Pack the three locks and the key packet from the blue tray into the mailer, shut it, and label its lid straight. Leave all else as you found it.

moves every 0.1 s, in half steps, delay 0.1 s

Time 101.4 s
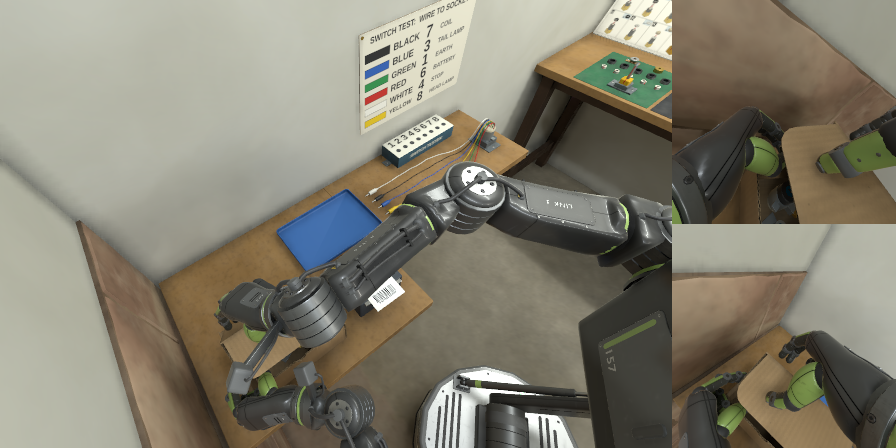C554 R454640295479598492419487557056t517509625i524580625m506580625r490540566l479539560e541602332 L446660284439540569575500566000t514463623i520451623m505450624r490458556l478458551e519653197

R473526517509492485500t495505499
R473520517505496488500t495506499
R476514518502498491500t495507499
R480510517499500496500t496508499
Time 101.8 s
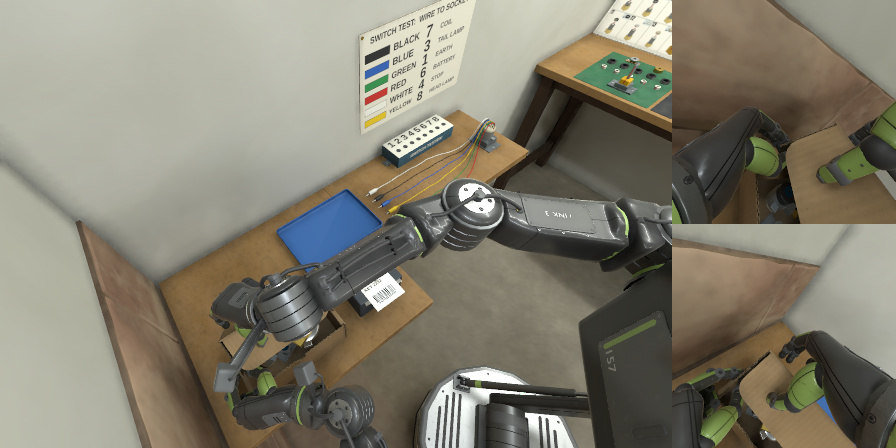C554 R451644298489599496415493553057t515509624i524580625m506580625r490540566l479539560e540604326 L446659284439540569575500566000t514463623i520451623m505450624r490457556l478458551e519653197

R483508514t496509499
R485504508500500500500t496509500 Lt502485494i500506497m500508496
R492500500t496510500 Lt499500500i500501500m500501500
R495498497 L496508491t500502500i500498500m500498500
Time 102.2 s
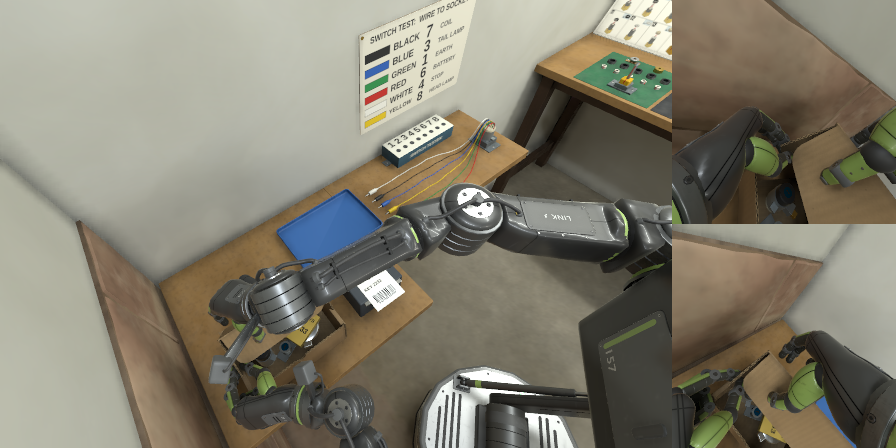C554 R449646300491599495415495552055t514511624i524580625m506580625r490540566l479539560e540606325 L446659284439540569575500566000t514464623i521451623m506450624r490457556l478458551e519653198

R495498497t497509499 L499508488t499503500i499496500m499496500
R493502498t498507499 L507506478i500496500
R495506497t499504500 L521502462i500497500
R497508495t500502500 L540502453500496500500t500502500i501494501m500493501r500502503l500501503
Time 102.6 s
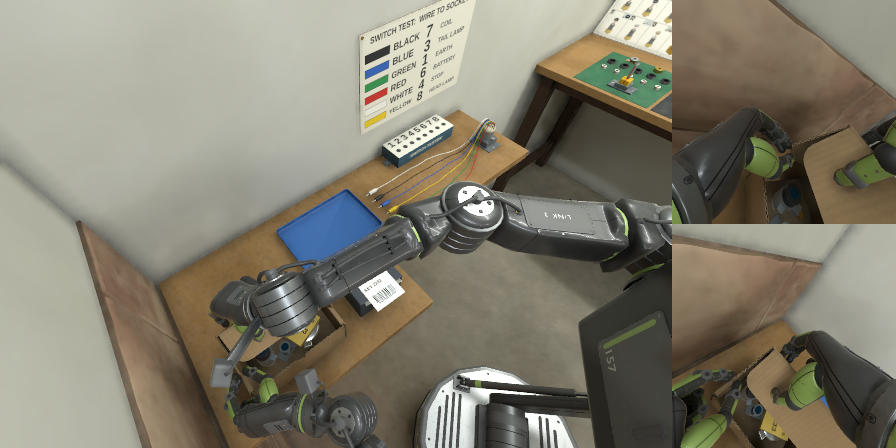C554 R450645299491599495415495552048t512518624i524580625m506580625r490540566l479539560e540605325 L448659280439540568575500566005t514467623i520447623m505446624r490457556l478458551e520654195

R496508493502500501500t501500500 L558502459500492500500t501501501i502493502m501492501r500503504e513506470
R500512490505500505500t501499500 L566504476495492505500i502493502r500500505l501502506e509508487
R503518487506500509500t502499500 L567502496488496511500i502496501r500501504l501501503e505512505
R506524484507500511500t502499500 L566502510483500516500t501500500m500499500r500500502e502514516
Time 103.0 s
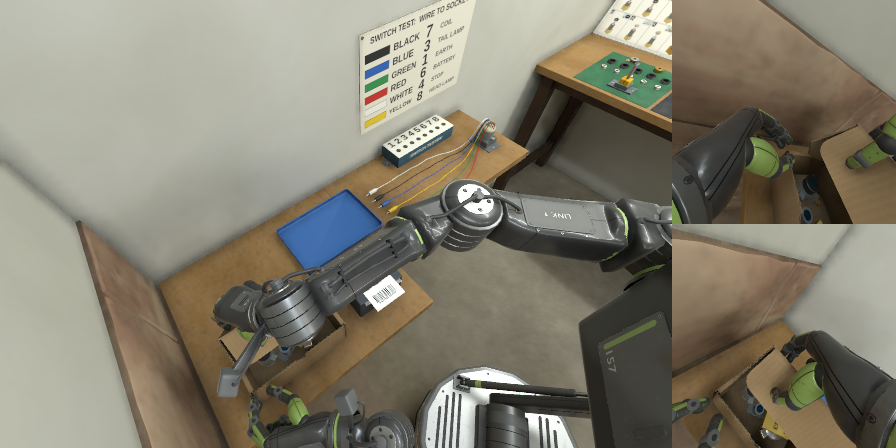C554 R452646297488599498415491552049t513517624i524582625m506580625r490540566l479539560e540605326 L461659273435540564571504570014t514468624i522440625m506439625r490459561l478460555e523655186

R506528484507500511500t501499500i500498500e507494537 L566502519479504522500i501499500m500499500r500500502l500500502e499514523
R506528484507500511500t501499501 L565500521477506522500r500500502e498512527
R505526486507500511500t501499501 L563500522479506522500e497512532
R501522489506500509500 L565502523479506522500r500500502l500500502e496514536
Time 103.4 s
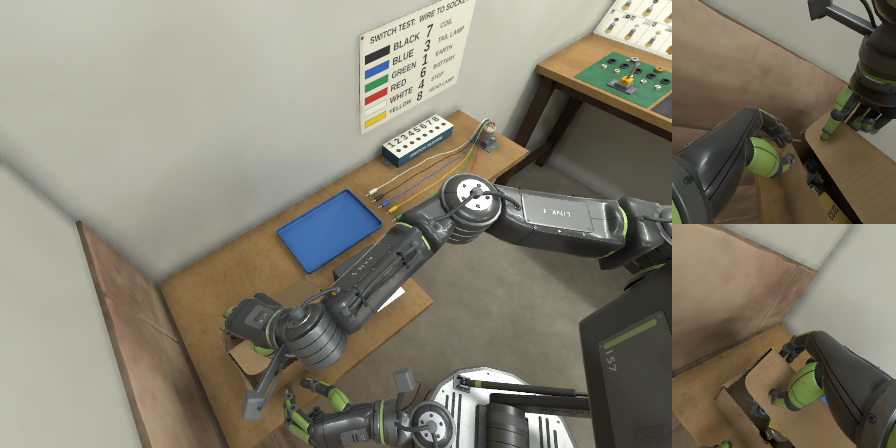C554 R454649295480598502416482552052t515514624i524581625m506580625r490540566l479539560e540605329 L475659276431540560571524566015t515468624i523438625m506438625r490459563l478460557e524658188

R499516494503500505500i499497500 L565502521477506522500r500500502e495514538
R495510497503500503500 L562500520479506522500e495512540
L558500519481506521500e507526537
Rt499502500 L541500515485504516500e514532532
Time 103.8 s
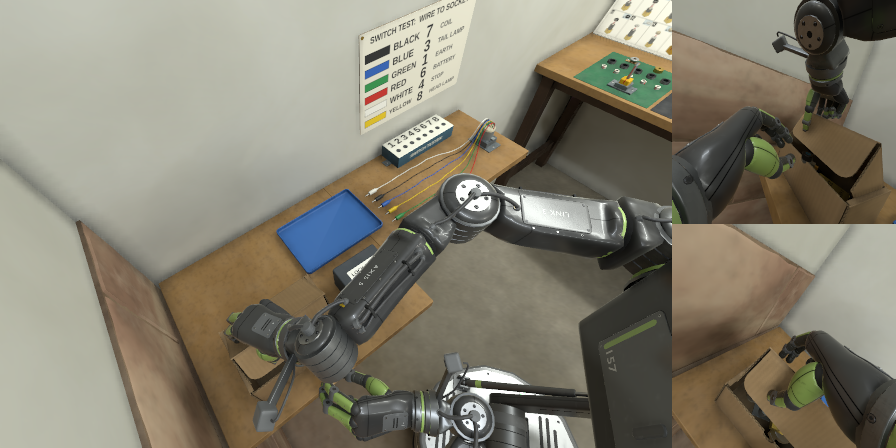C554 R455651293475597505417476551053t516512625i523581625m506580625r490540566l479539560e540606330 L491658281426537556567549556015t515468624i524438625m506438625r490459566l478461559e524660193

L518504506
hold
Rt499503499
Ri500498500
Lt500502501i500497501m500501500
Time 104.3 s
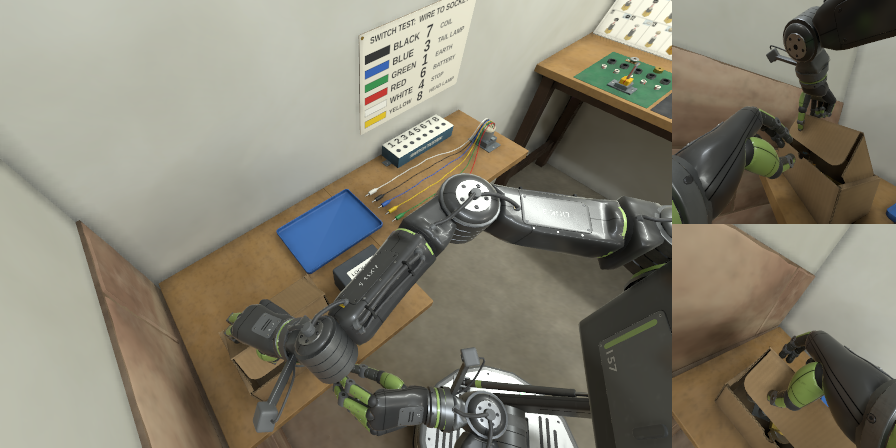C554 R455652293475597505417476551053t515512624i523580625m506580625r490540566l479539560e540606330 L496658282425536555565555552015t515468624i524438625m506438625r490459566l478460559e526663196

L496502499t499511502i499487502m499508494
R494506499t499504500 Lt500525502i497472502m499518476
Lt500536499i493465498m500519459
Ri501497500 Lt501532497i494471496m501509461
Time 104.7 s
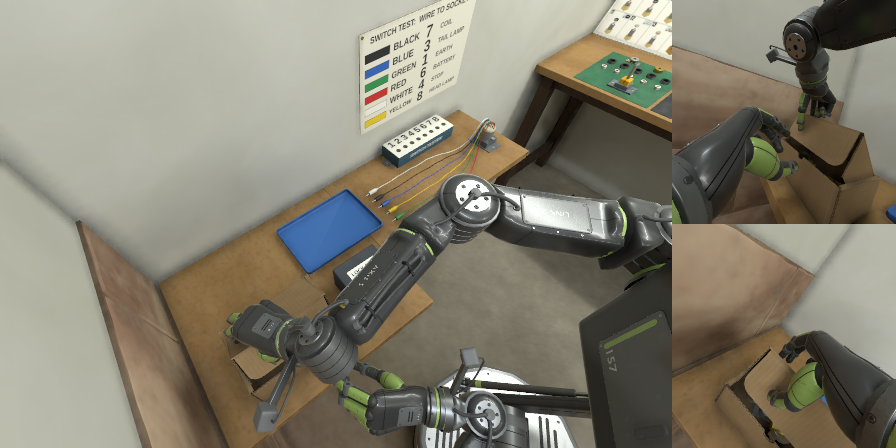C554 R455652293475597505417476551053t515512624i523581625m506580625r490540566l479539560e540606330 L496658283425536555565555552036t515485627i522417628m505453608r490459566l478460559e526663195

Rt498504500 Lt501520496i495484496m501501479
Lt500509498m501500493
Ri500497500 Lm500499495
Rt498504500 Lm500499496
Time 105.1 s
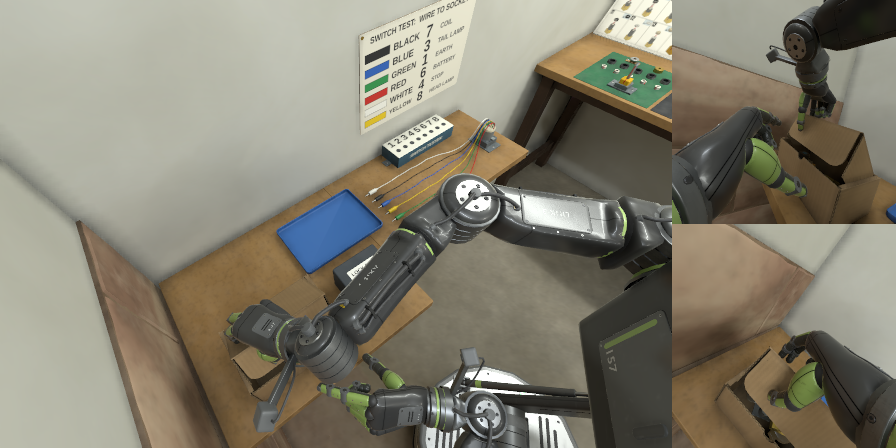C554 R455652293475597505417476551053t515513624i524580625m506580625r490540566l479539560e540606330 L496658283425536556565555552070t515512623i516395624m506458578r490459566l478460559e526663195

hold
Rt498505500
R494508499t498503500i499499500m500502500 L496504499498502500500t500491502i499507502
R495518497497498505500 L501504504497504503500t500483502i499518502
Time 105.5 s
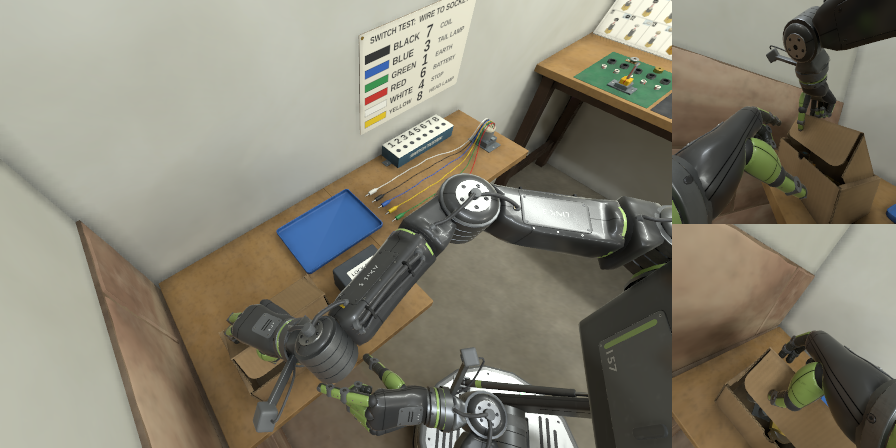C554 R455652293475597505417476551052t515513625i524580625m506580625r490540566l479539560e540606330 L496658283425536556565555552071t515512623i515395624m506456575r490459566l478460559e526663195

R497528495494498510500t498500500i499502500m500504500 L508502508493506506500t500485501i500516501e504512517
R501534496498502507500t499499500 L517502518489512513500t500490500i500511500
R503534495501506506500t499497500i500504500m500504500 L525502527484516518500t500491499i500510499
R502530491503508505500t499496499i500504500 L532500531481518521500t500488500i500512500
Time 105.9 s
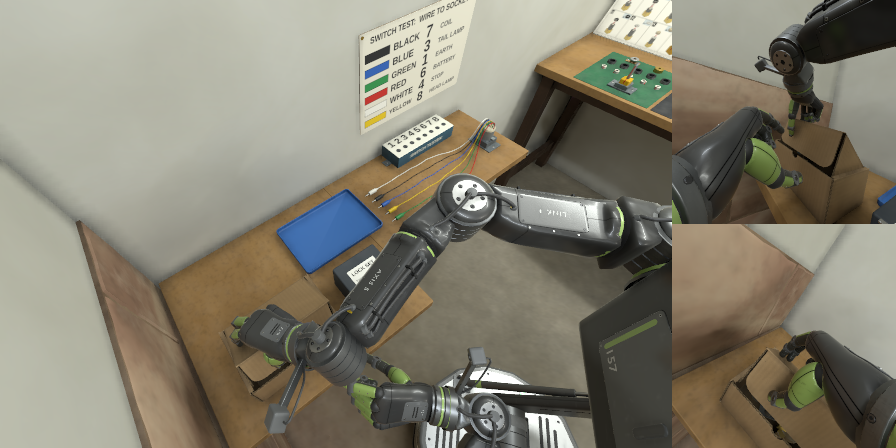C554 R456656292469595504419472552057t515511625i523583625m506584625r490540566l479539560e540608332 L499658286427535558564563543045t515495625i515413626m506456575r490459566l478460559e526664195

R505524488503508503500t499495499i500505500m500503500 L535500533481520521500t500488500i500512500
R506520490502508500500t499495500i500505500m500503500 L535500533481522521500t500489500i500512500e487490522
R504520491499510496500t500495500i500505500m500504500 L535500533479522522500t500491500i500511500e485486522
R502522491494508493500t501496500i500505500m500505500e501516512 L535500533479522524500t500491500i500505500e487486524
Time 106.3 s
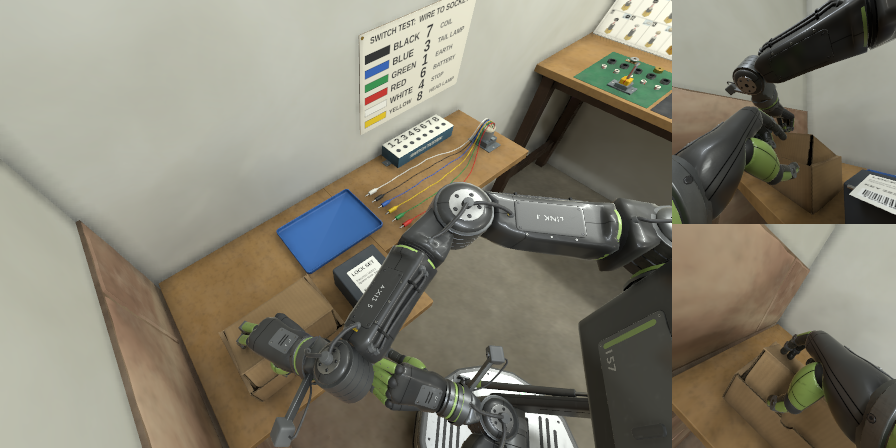C554 R458660291468594507423470557070t514505624i523590625m507589625r490540566l479539560e540611330 L507657294430533564558578523023t515481625i515429625m506457574r490459566l478460559e524662197

R499524494491504490500t501496501i500505500m500505501e501522520 L535500533479522524500t500498500e488488526
R494526499494504491500t501497500i500504500e503520522 L533502535479522522500t501493498i501510498m500500499r500500499l501500499e486488526
R492528500496502493500m499501501e503520522 L533502535481522521500t500497500i500503500m500500499r500501500l501500500e486486528
R494526499i500499500m499499500e504518524 L533500533481522521500t501493499i501506499e484482529
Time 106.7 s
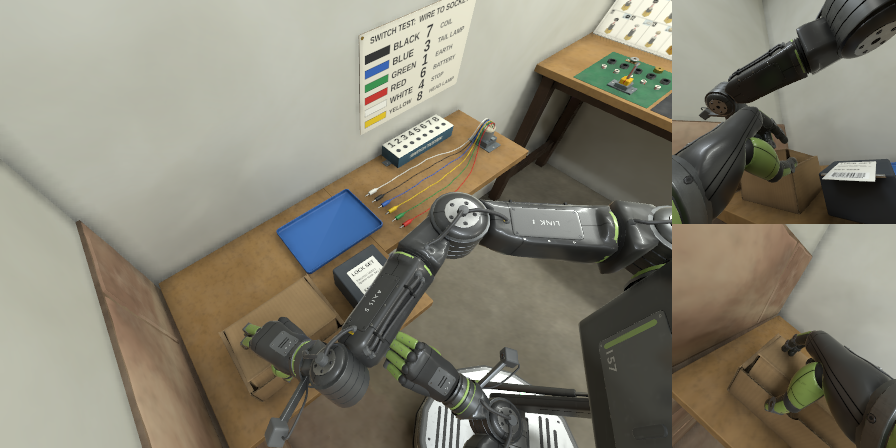C554 R459664290473596504424476561081t515500624i524596625m507596625r490540566l479539560e539615329 L516657302436532570545589500011t515473624i516437625m506457574r490459565l479461559e521658199

R494526499497500497500i500497500m499498500e504518524 L532500531479522522500t500500501i500497501m500500501r500500501e485480531
R494524499i500497500e504518524 L532500531481520521500i499497500e485480531
R494522499m499497500e504514524 L532500529482520519500t499501501
R494516499m499497501e503512522 L522500521485514514500
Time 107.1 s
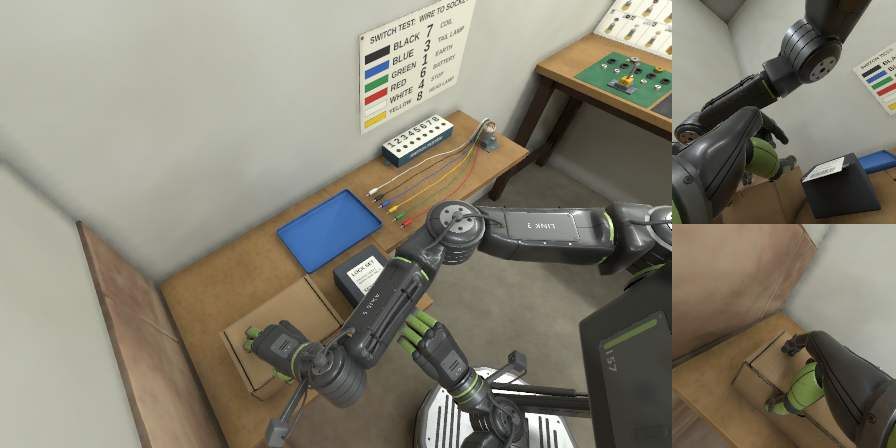C554 R459667290474597503424478561079t515500624i524594625m506595625r490540566l479539560e539620329 L524656309442533574528594480011t515472625i515435625m506457574r490460566l479460559e518653202

R494512499e503506522 L512502514490510511500
Rm499497501 L506502507
hold
hold
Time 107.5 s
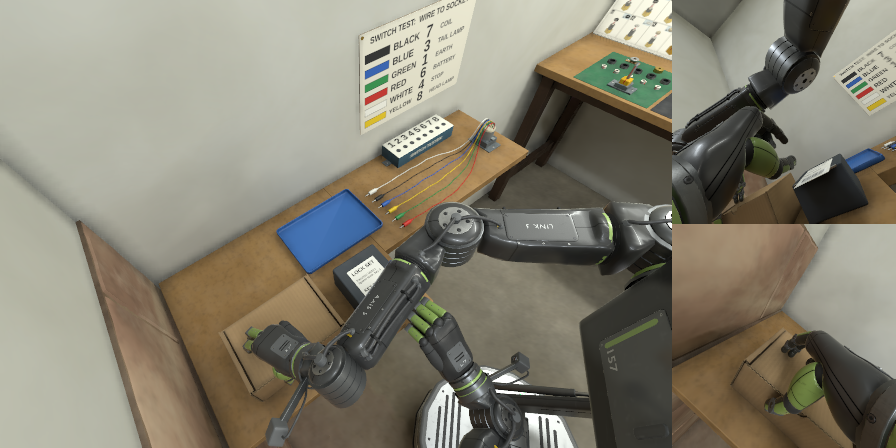C554 R458668290474597503424478561079t515500624i524594625m506594625r490540566l479539560e539622329 L527656312444534576520594473011t515471625i515435625m506457575r490460566l479460559e516649204

Rm500497500
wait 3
L497500497
Rm499497501
hold
hold
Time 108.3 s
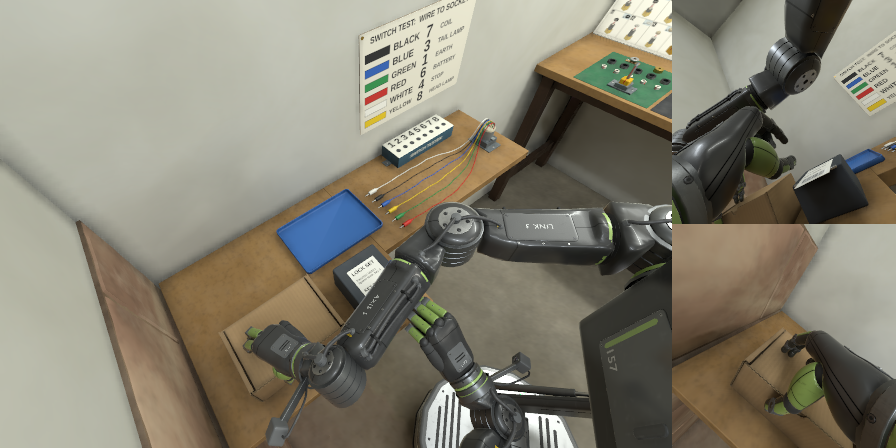C554 R458668290474597503424477561079t515500624i524594625m506594625r490540566l479539560e539622329 L528656312444534576520594473011t515471625i515435625m506457575r490460566l479460559e516649204

R497494497 L492514502i500501500
R498476499497500497500 L489526505
R495460514499498494500m500500499 L484544510
R495456530498494492500t500507500i500494500m501494499 L477556514
R493464555497490488500t500513500i500488500m501488499 L474556519e505520530
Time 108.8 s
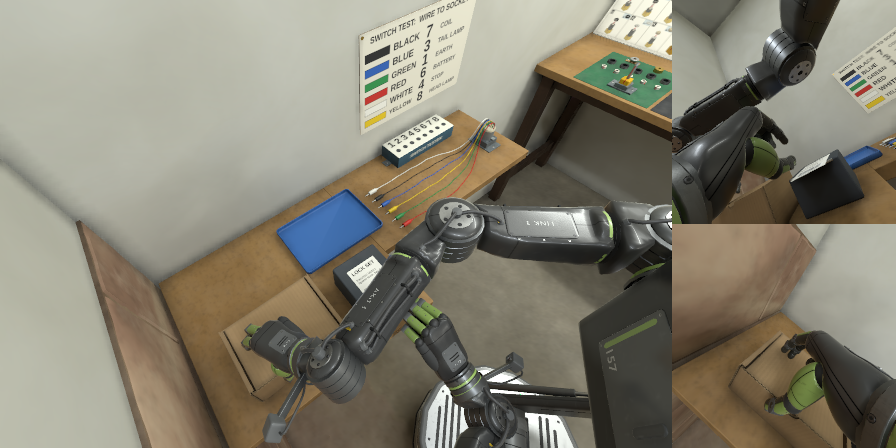C554 R459663291476597502423480560077t515500624i524594625m506591626r490540566l479539560e539619330 L526661314444534576520594473010t515471625i515436625m506457575r490460566l479460559e517652205

R488474575497488486500t500513500i500488500m500488500e522478583 L474546521t500498499
R486480586496486484500t500512500i500488500m500488500e524476581 L477528524t501493498i501503499m500500499r500500499
R488480583496486484500t500510500i500488500m500488500 L479514522t500498500i500502501r499500500
R489484579496486484500t500510500i500488500m500488500 L483506514t500496499i500503499r500500499
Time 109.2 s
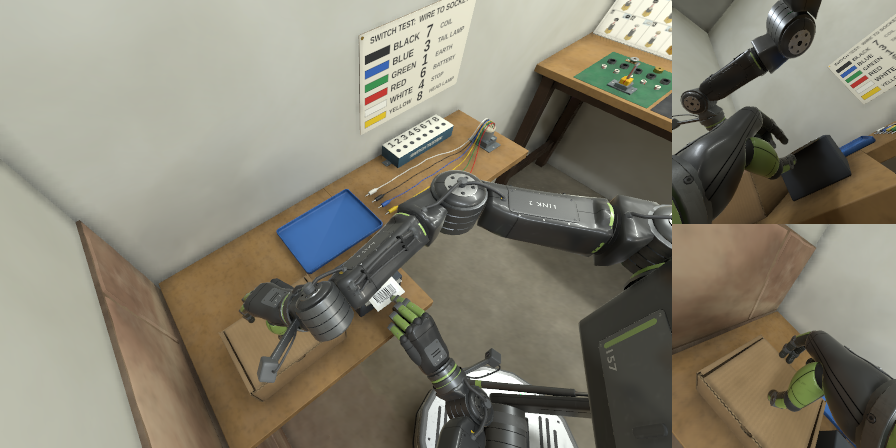C554 R458656307486599498416489554050t515514624i524580625m506578625r490540566l479539560e542614342 L521670319444534576520594473007t515469624i515436625m506457574r490460566l479460559e518655209

R487482571497488486500t500509500i500488500m500488500 L488502509t500499501i500501501r500500501
R491488554498492490500t500509500i500488500m500488500 Lt500497500i501504500m500500501
R492492533499494494500t500510500i500489500m500495500 Lt500497501i500502501
R493498514t500510500i500494500m500495500 Lt500496500i500505500
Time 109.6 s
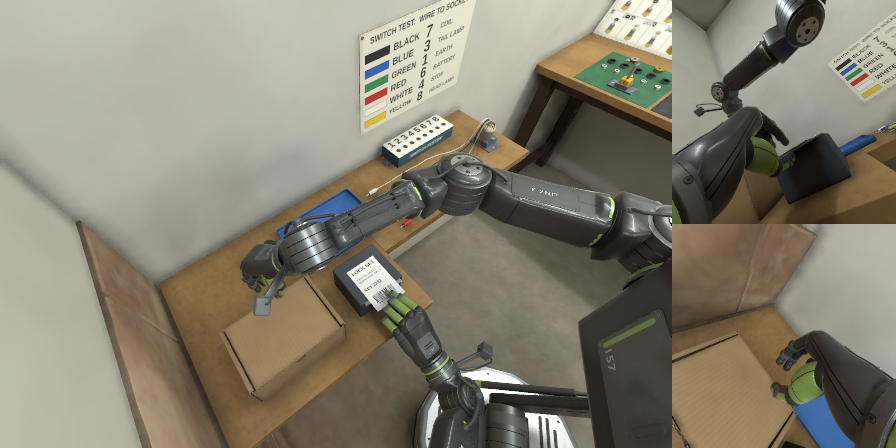C554 R457653322495600495412498547026t515524624i524566626m506564625r490540566l479539560e545613350 L519671321444534576520594473004t515466624i516438625m506457574r490460566l479461559e518655211

Rt500501499i500498499 Lt500496500i500505500r500500499
Rt501504498i499496498m500494498r500500498l500500499 Lt500495500i501506500
R494504499t500501500i500499500m500499500r499500500l501500500 Lt500496500i501506500
Rt500506499i500497500m500498499r500500499l500500499
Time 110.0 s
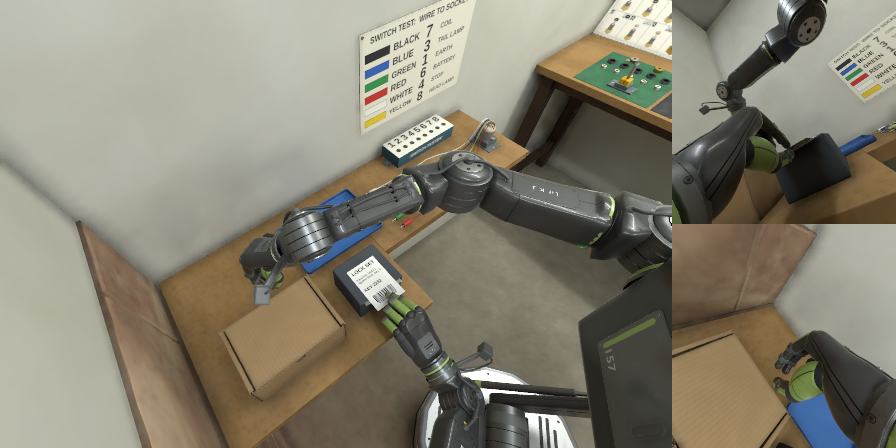C554 R457652324497600494411500545010t515533623i523557625m506557625r490540566l479539560e545612350 L519671321444534576520594473000t515461624i516445626m506457575r490460566l479461559e518655211

Rt501510498i500496499m500497499r500500497l500500497 Lt500495498i501507498m500500499
Rt500501501i500501501m500501501r500500501l500500501 L498496499t501489496i502512495m500500497r500500497l500500497
Rt500499500i500501500m500501500r500500501l500500501 L498486499t501485494i502515494
Rt499496502i500503501m500503501r500500502 L499468496i502514494m500500497r500500497
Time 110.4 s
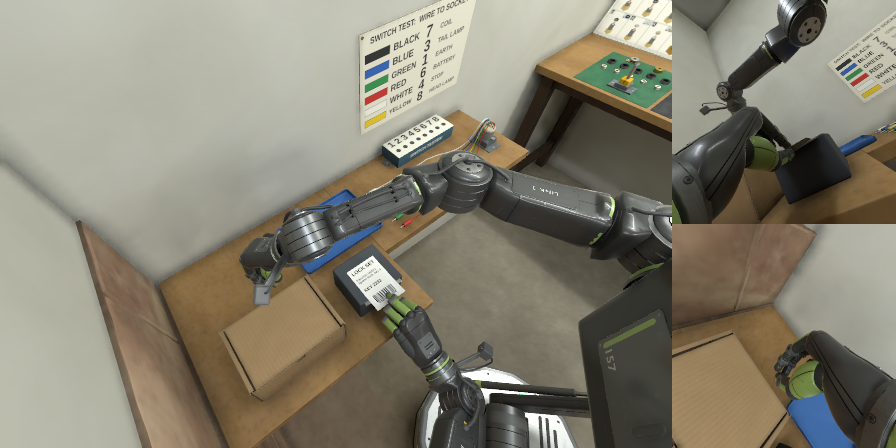C554 R457652325497600494411500545000t516540622i523554624m506554624r490540564l478539558e545612350 L519670321444534576520594473000t515460625i517447626m506457573r490460565l479460559e518655211

L501450494t501485494m500500497r500500497l501500498e488476509
L501432494t501486495i502514494m500500497l501499498e482464511
L495422497t502487495i503514494m500500497r500500497l501499498e482460513
L486424495m500500497r500500497l500500498e483460508
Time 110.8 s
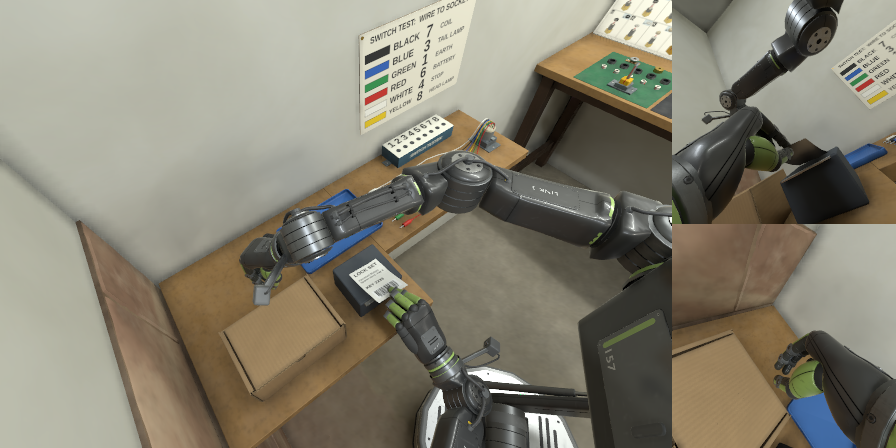C554 R457652325497600494411500545006t515536624i523557625m506557625r490540566l478539559e545612350 L519659321445534576520594473000t515458624i516448625m506456569r490460561l479460555e516649209

L479432489m500500497l500500498e485460499
L470458480m500500497r500499497l500500498
L466478478
L475494483i500514494m500499498l500499499
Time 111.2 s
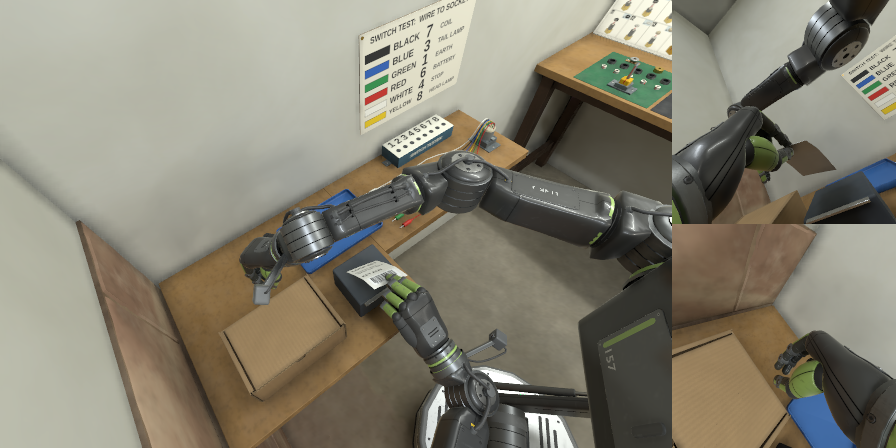C554 R457652325497600494411500545006t515536624i523557625m506557625r490540566l478539559e545612350 L515645319444534576520594473000t516458624i519448625m506456566r490460558l479460553e513640205

L490500494500500500500
Lm500499498r499499499l500499499
hold
hold
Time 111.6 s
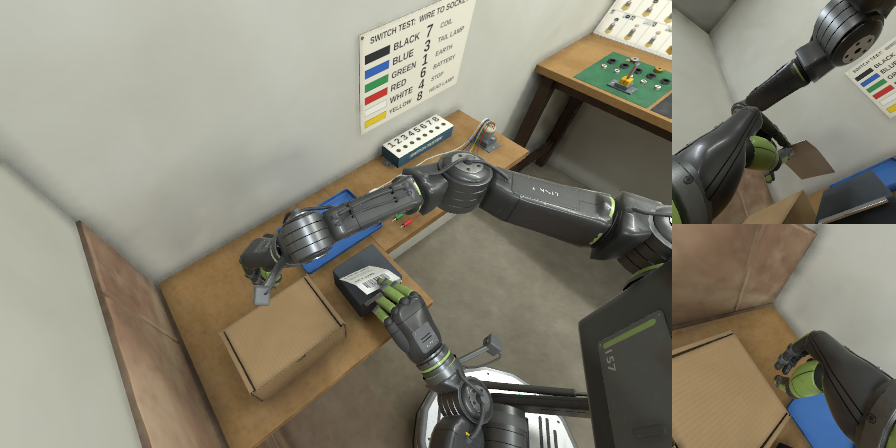C554 R457652325497600494411500545006t515536624i523557625m506557625r490540566l478539559e545612350 L513644317445534576520594473000t515458624i517448625m506455563r490459557l478459552e513639203

Lr500498499
L488504495
L475504490501500498500
L453506483505498497500e499494496
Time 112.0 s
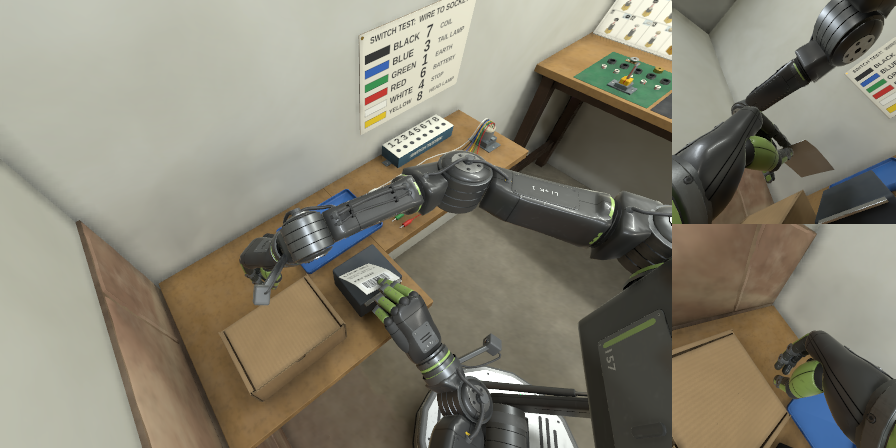C554 R457652325497600494411500545006t515536624i523557625m506557625r490540566l478539559e545612350 L512644317445534576520594473000t515458624i517448625m506455563r490457556l478458551e513639202

L428508474509496496500e502498483
L410508471513494493500e503502481
L403510466512494491500e504500483
R496502499 L399510465513494493500e504502484
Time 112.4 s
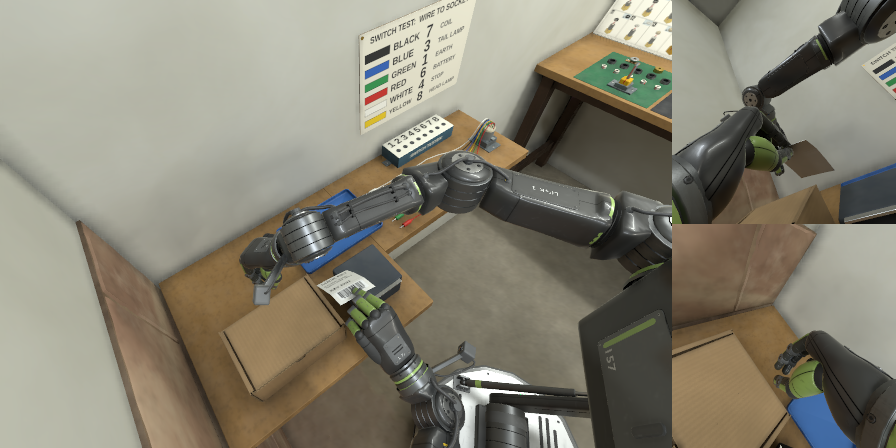C554 R457652325497600494411500545006t515536624i523557625m506557625r490540566l478539559e545612350 L498645312444531576524595479000t515458624i517448625m506455563r490457556l478458551e514639196

L399508465513494493500e504504491
L405514464513494493500e502502493
L415520463509496494500
L435530469505498497500
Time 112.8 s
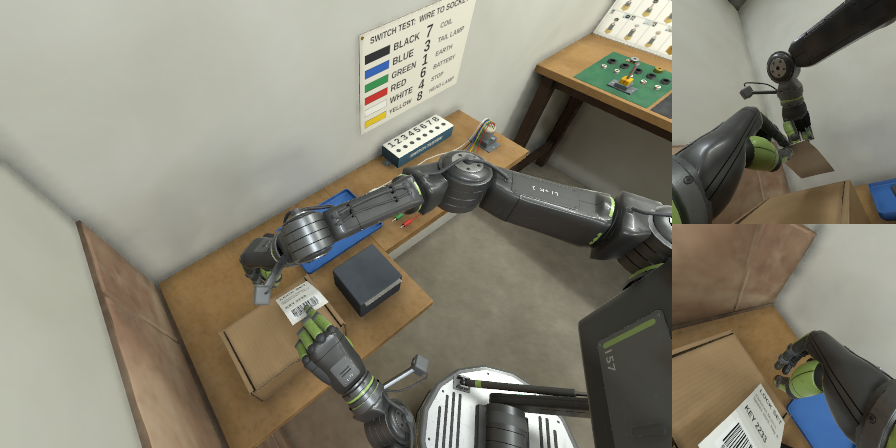C554 R457652325497600494411500545006t515536624i523557625m506557625r490540566l478539559e546612350 L477646304442527577530595490000t515458624i517448625m506455563r490457556l478458551e515639191

L459538475
L479542482t503487495
L493542489
L499536494e500510510
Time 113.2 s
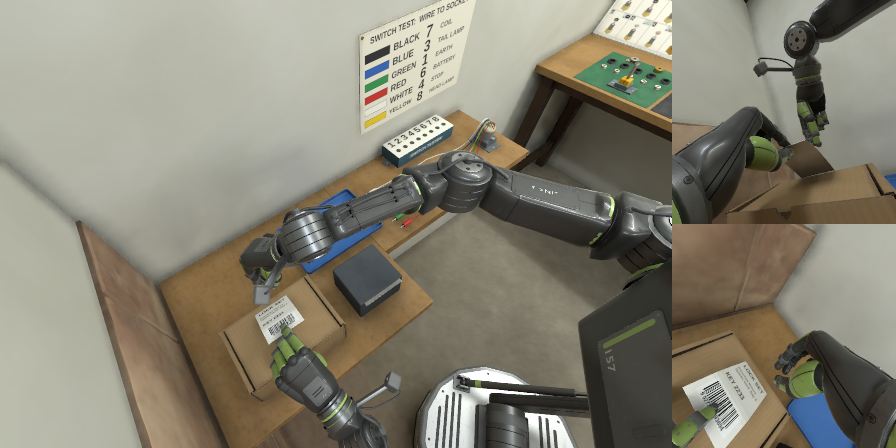C554 R457652325497600494411500545006t515536624i523557625m506557625r490540566l478539559e546612350 L468652299442526577532595492000t515458624i517448625m506455563r490457556l478458551e516642189

L500526498
L498516499
hold
hold
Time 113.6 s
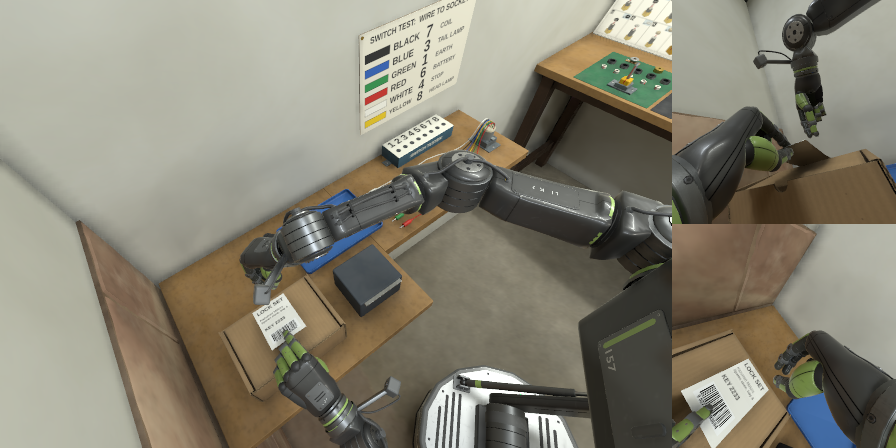C554 R457652325497600494411500545006t515536624i523557625m506557625r490540566l478539559e546612350 L468659298441526577532595492000t515458624i517448625m506455563r490457556l478458551e517644190

hold
R496510491
R495518481
R496530466
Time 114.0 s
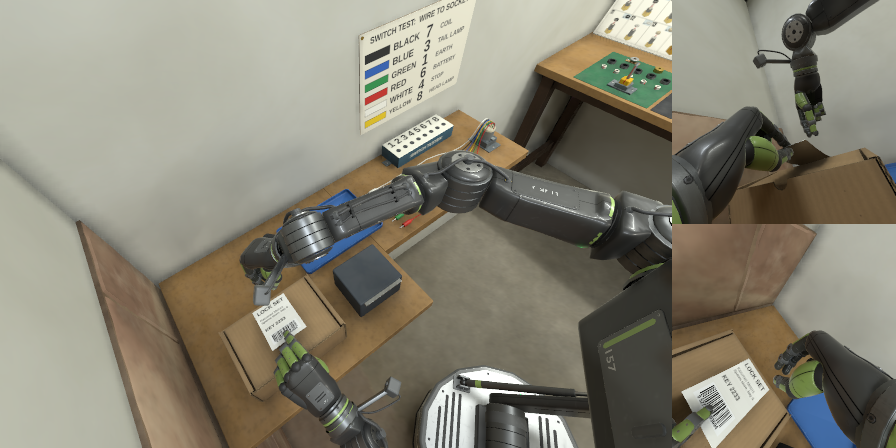C554 R457652324497600494411500545006t515536624i523557625m506557625r490540566l478539559e546613350 L468659298441526577532595492000t515458624i517448625m506455563r490457556l478458551e517644190

R498540457
R497544464
R496544476
R495540489e507510519
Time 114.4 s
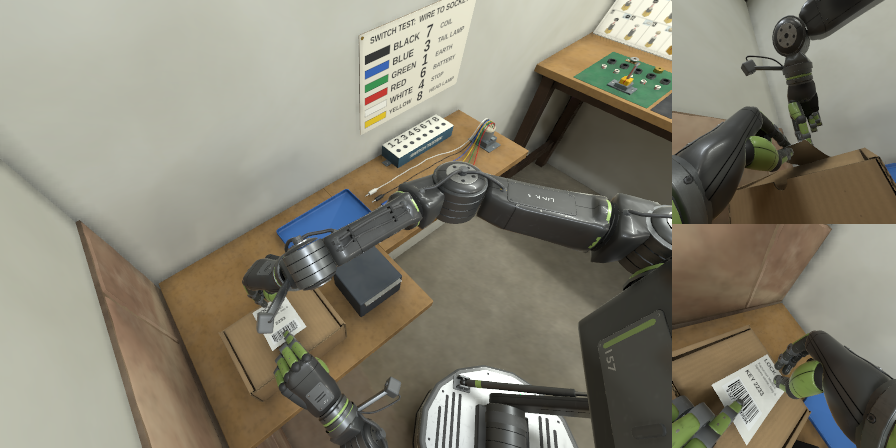C554 R457660316497600495411500545006t515536624i523557625m506557625r490540566l478539559e544617347 L468659298441526577532595492000t515458624i517448625m506455563r490457556l478458551e517644190

R495534495
R496524499 L496502501
R496520499 L494502501t503491497i502511496
R496522499 Lt501497499i500504499
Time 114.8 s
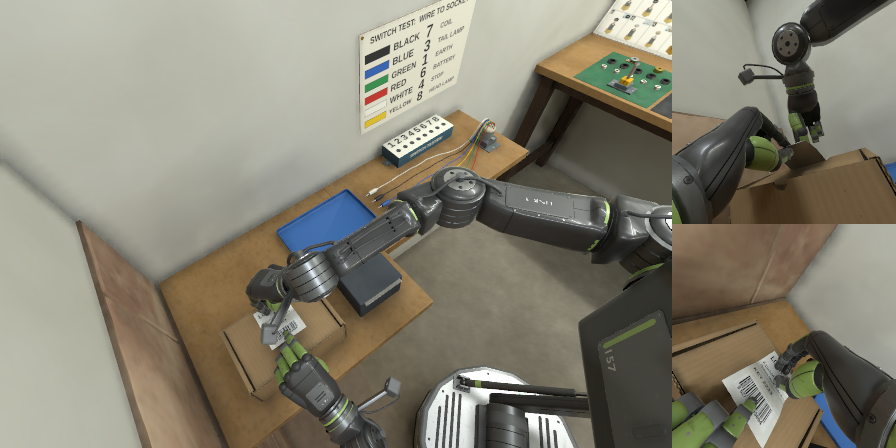C554 R457665315496600494411499545006t515536624i523557625m506557625r490540566l478539559e544619347 L468659299441526577532595492000t515458624i517448625m506455563r490457556l478458551e517644191

Rm500501501 Lt500501500i500499500
Lt500503500i499497500
Rm500501502 Lt500505500i499495500
Ri501501500 Lt500508500i499492499m500501505r500502504l500502504
